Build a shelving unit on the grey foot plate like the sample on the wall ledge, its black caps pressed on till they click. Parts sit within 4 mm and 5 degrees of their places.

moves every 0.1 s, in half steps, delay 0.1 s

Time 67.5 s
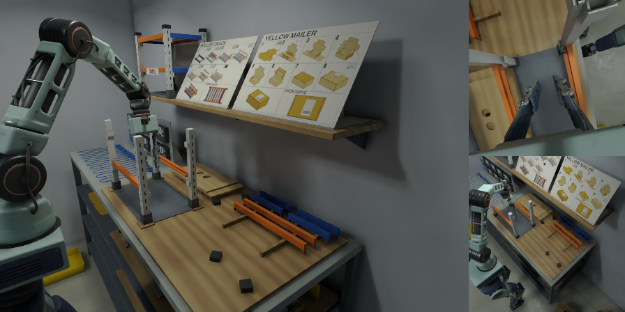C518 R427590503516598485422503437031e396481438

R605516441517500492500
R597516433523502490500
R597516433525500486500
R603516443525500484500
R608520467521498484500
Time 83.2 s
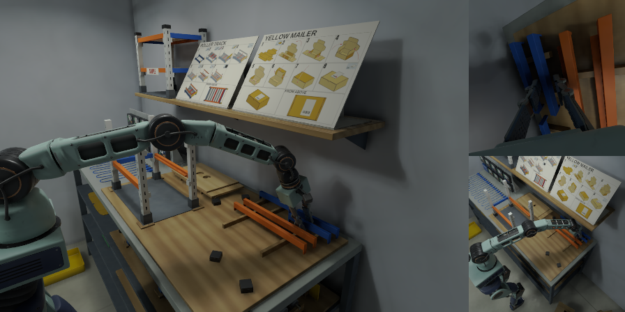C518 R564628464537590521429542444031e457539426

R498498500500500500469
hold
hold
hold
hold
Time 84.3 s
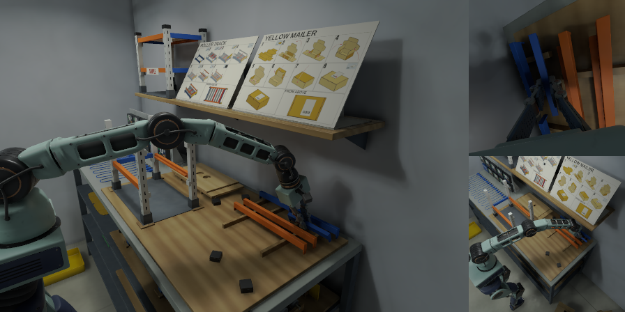C518 R562626464537590523430543443013e455531425

R423434511518474498500e469386440
R407434514514468499500
R399440517506464501500
R395452517496460504500
R393464517488458505500
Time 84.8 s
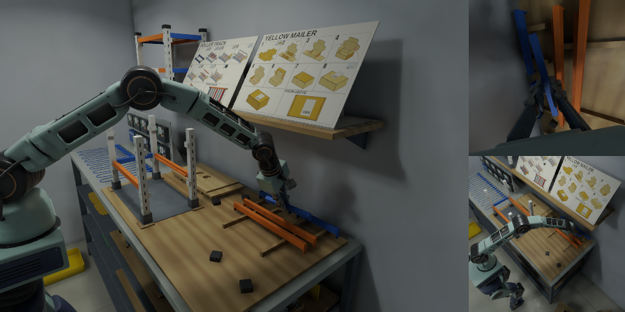C518 R539610467530586541448551431013e445505412

R391470516482458506500
R393472515478458504500
R391470518476458504500
R393470519476460504500
R395472517476462504500
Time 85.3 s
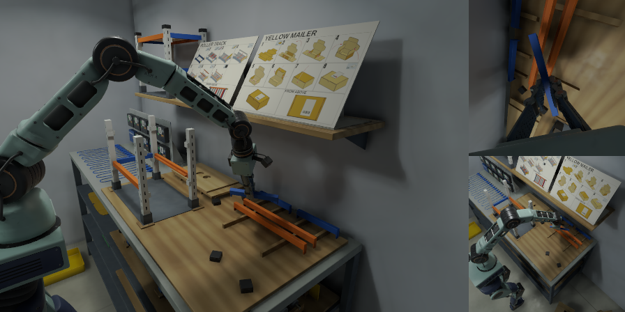C518 R509601472513593533478535409013e431491414

R395474517476460504500
R391474516476460502500
R389476514476460500500
R390478510478460500500
R391480512482458500500
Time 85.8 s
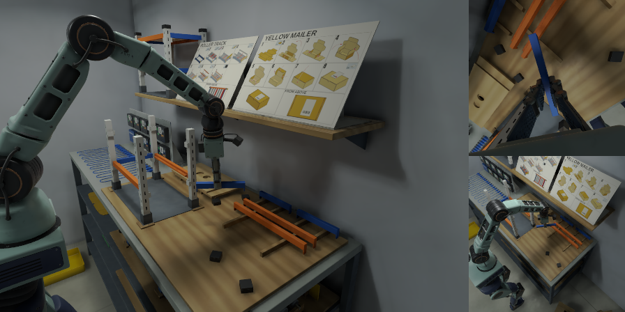C518 R483595475504598517509517402013e419483418

R389478514486458497500
R391478518488458495500
R395486521490460495500
R406498526492466495500
R434516526496480496500
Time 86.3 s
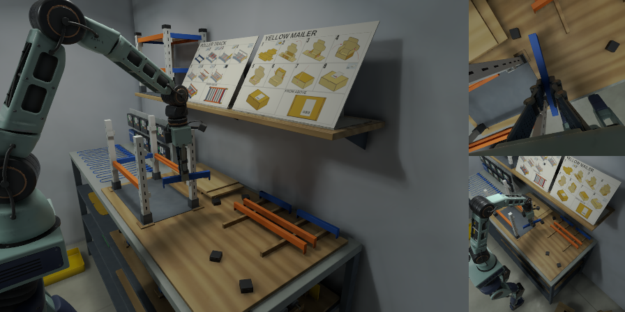C518 R451590480505600504550501413013e401474418

R462530525498492500500
R485524515e504508518
hold
hold
hold
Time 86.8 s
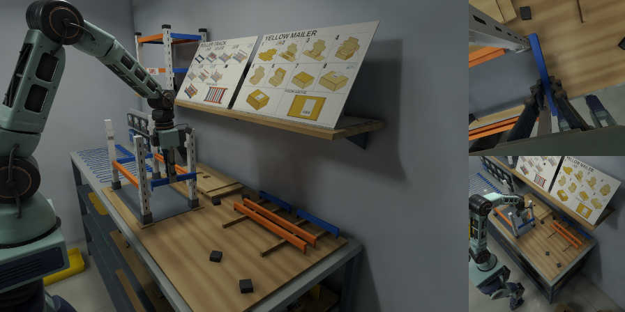C518 R444594484505600503555500417013e400475421

hold
R500500500
R496500502500502500500
R493502507500506500500
R489504513500508498500
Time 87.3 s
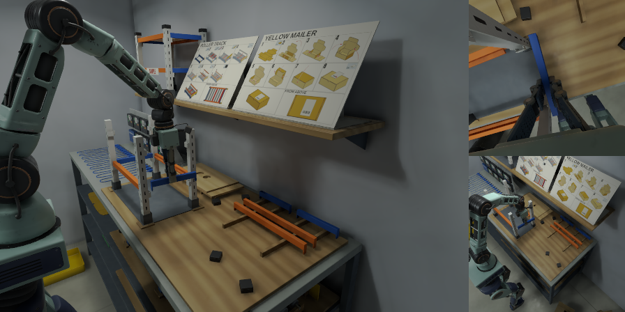C518 R443594484505600503555500416013e400475421

R487502517500510498500
R485500515500510500500
R485500511500508502500
R485500507
R488500503500496500500
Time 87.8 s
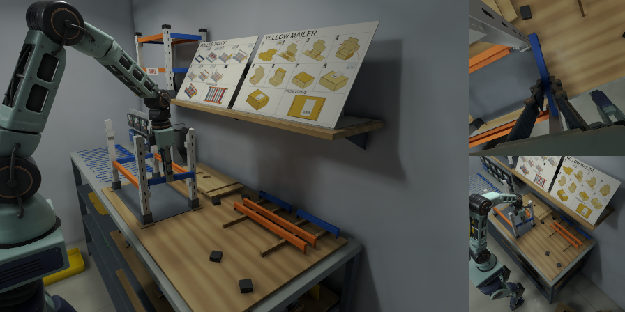C518 R440595488506600503547500412013e399476423

R492500503500490500500
R493500507500486500500
R493500509500484500500
R493502511500484500500
R497504508500486500500
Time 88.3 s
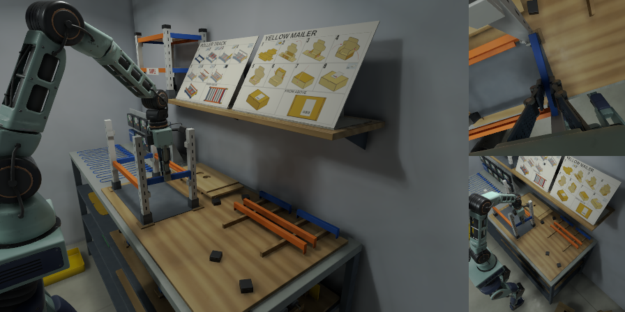C518 R437595490506600503557499418013e400476424

R499508506500490500500
R500510504
R500514502
R500516500
R500518498
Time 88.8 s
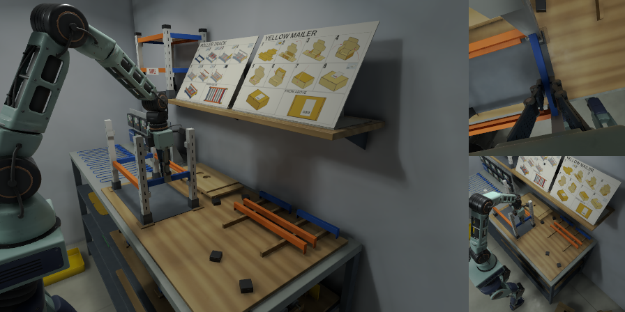C518 R437598491505600503561499421013e401477425

R500518500
R500514500
R500508500
hold
hold
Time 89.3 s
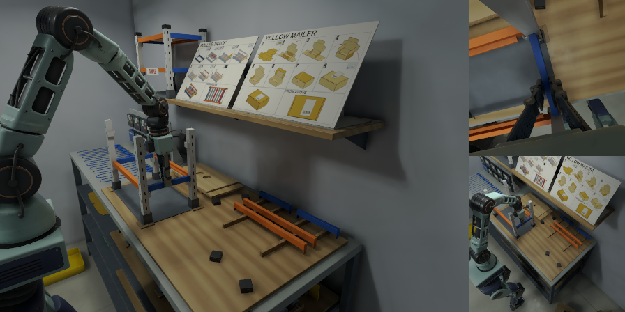C518 R437602491505600503561499421013e403478427

R500502500500500500510
R500502500500500500506
hold
hold
R500484500500500500509
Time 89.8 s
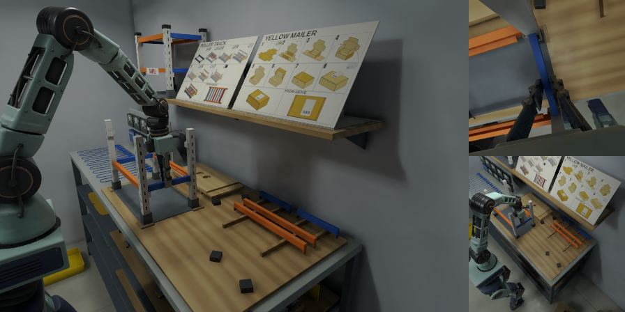C518 R437602491505600503561499421019e403478427

R498460500
R496444518506496499527
R494440551516492497500
R493450583524490496500
R495466605528488494500
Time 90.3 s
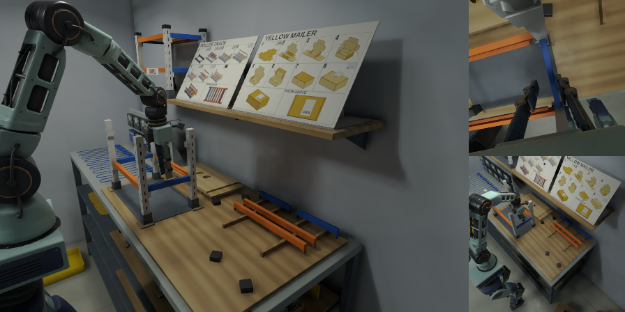C518 R436590498507599511564504424047e399475423

R500478620532488493500
R509490622534488493500
R523502620534490493500
R538516617532492493500
R548536610525496492500
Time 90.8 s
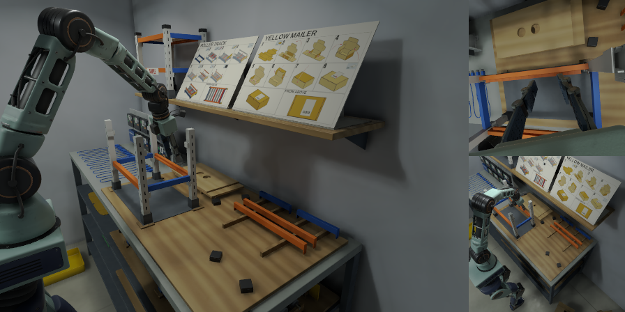C518 R439586530510591539573520434047e407482432

R551558602519500492500
R548570594511504489500
R545568582501510486500
R539564577495514484500
R534558571491516485500
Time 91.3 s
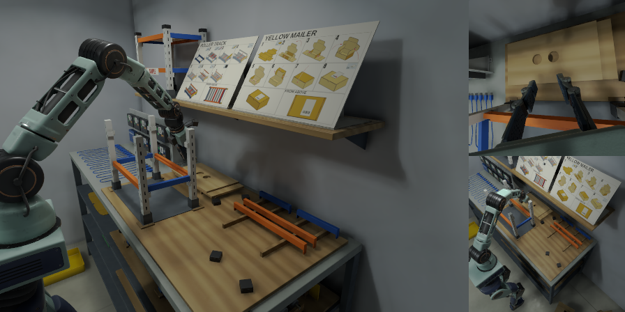C518 R451602556519586547573520434047e412499455

R532556565488516483500
R532554563488516483500
R529550560489516485500
R524540548491514487500
R515526531493510491500
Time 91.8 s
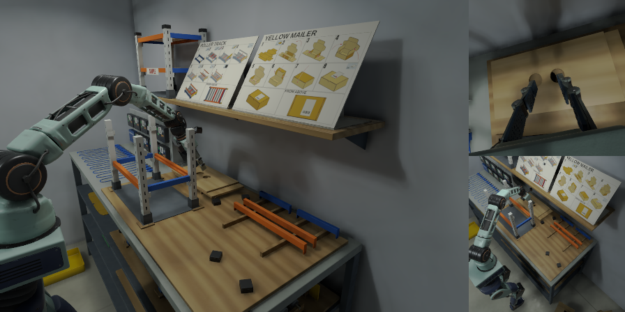C518 R460616574536587533564503423047e405524475

hold
hold
R502500498
hold
hold
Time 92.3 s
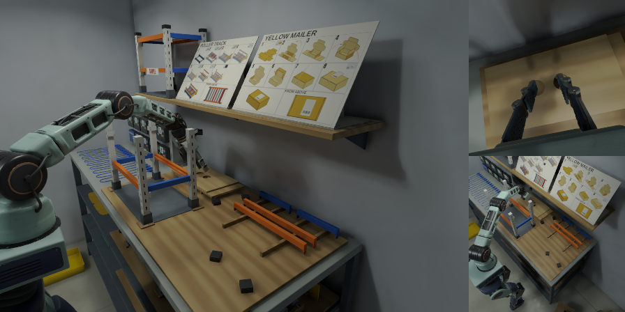C518 R461618576540587530562500421047e404529477

R500518500498500502500
R500534500496500504500
R502540502495500506500
R502532502495500506500
R502520500496500504500
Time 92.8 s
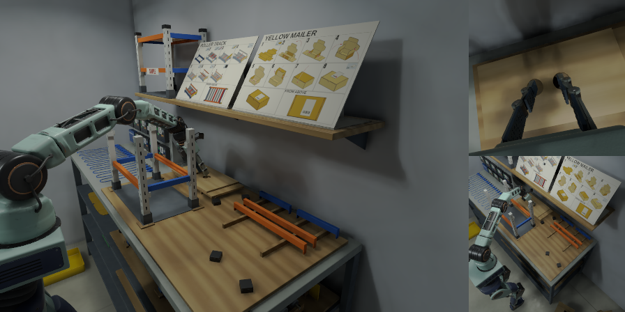C518 R461624577536589528562499421047e406537479

hold
hold
R500500500500500500464
hold
hold
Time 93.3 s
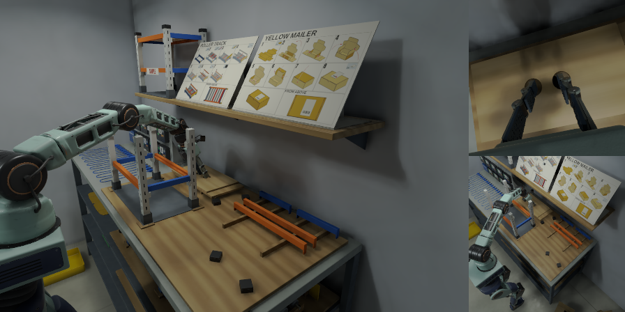C518 R461626577535590527562499421043e407538479

hold
hold
hold
hold
hold
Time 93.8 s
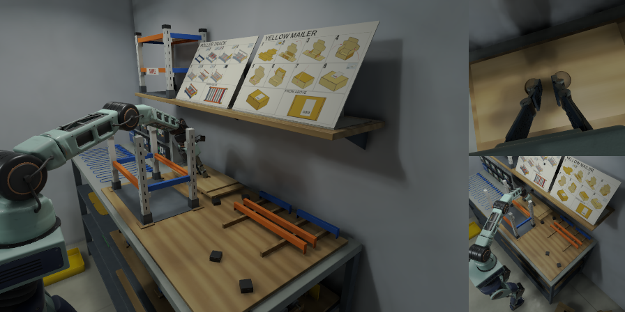C518 R461626576535590527562499421023e407538479

R498472498504500500500
R495442494508502499500
R488410477514498501500
R478400460516494505500
R476392452506496503500
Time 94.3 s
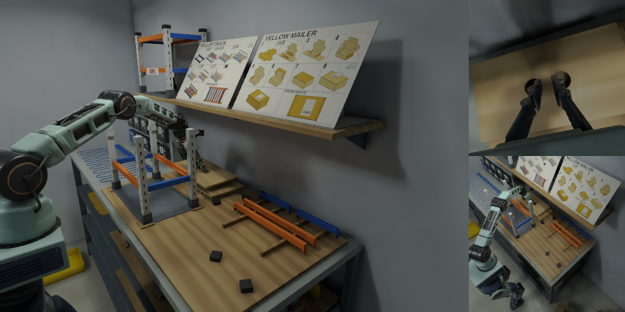C518 R459613573535587534563506422023e406516471

R474394456488500499500
R469420467482502498500
R465456471486504499500
R476482478
hold
